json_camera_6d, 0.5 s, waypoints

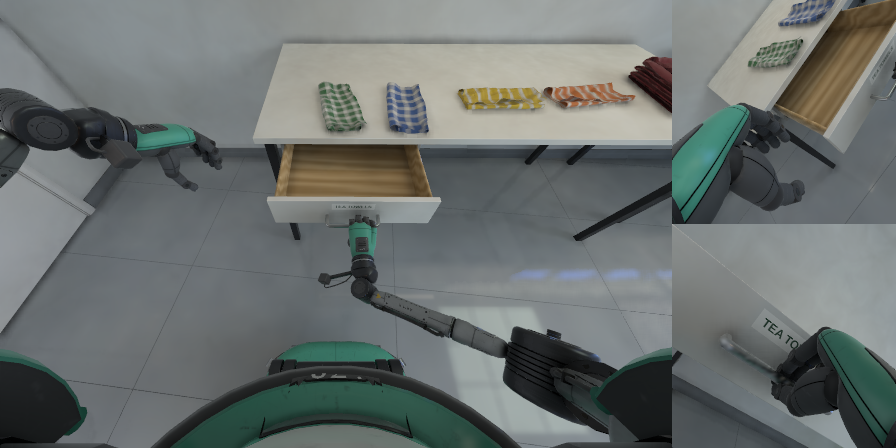R 56 2 699, 0 -34 94, -1 -94 -34, 0, tips 15 41 124, 21 50 124, 5 47 123, -13 49 121, -28 56 110. L -275 -104 465, 4 47 88, -48 78 -39, 50, tips 15 -15 124, 21 -79 125, 4 -80 125, -13 -80 121, -27 -82 109. Base. Head 0 49. Camera 1264, 0 -54 -84
{"right": {"position": [0.056, 0.002, 0.699], "rotation": [-1.000, 0.011, 0.007, -0.013, -0.941, -0.337], "gripper": 0.000, "thumb": [0.015, 0.041, 0.124], "index": [0.021, 0.050, 0.124], "middle": [0.005, 0.047, 0.123], "ring": [-0.013, 0.049, 0.121], "little": [-0.028, 0.056, 0.110]}, "left": {"position": [-0.275, -0.104, 0.465], "rotation": [0.874, 0.410, -0.261, -0.484, 0.783, -0.390], "gripper": 0.050, "thumb": [0.015, -0.015, 0.124], "index": [0.021, -0.079, 0.125], "middle": [0.004, -0.080, 0.125], "ring": [-0.013, -0.080, 0.121], "little": [-0.027, -0.082, 0.109]}, "base": [0.000, 0.000, 0.000], "head": [-0.001, 0.851]}

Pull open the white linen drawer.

{"right": {"position": [0.056, 0.019, 0.686], "rotation": [-1.000, 0.006, 0.005, -0.007, -0.942, -0.335], "gripper": 0.000, "thumb": [0.019, 0.072, 0.107], "index": [0.020, 0.034, 0.117], "middle": [0.005, 0.043, 0.120], "ring": [-0.011, 0.045, 0.120], "little": [-0.027, 0.050, 0.108]}, "left": {"position": [-0.274, -0.103, 0.463], "rotation": [0.874, 0.411, -0.260, -0.484, 0.784, -0.388], "gripper": 0.050, "thumb": [0.015, -0.014, 0.124], "index": [0.021, -0.079, 0.125], "middle": [0.004, -0.080, 0.125], "ring": [-0.013, -0.080, 0.121], "little": [-0.028, -0.082, 0.109]}, "base": [0.000, 0.000, 0.000], "head": [-0.001, 0.851]}
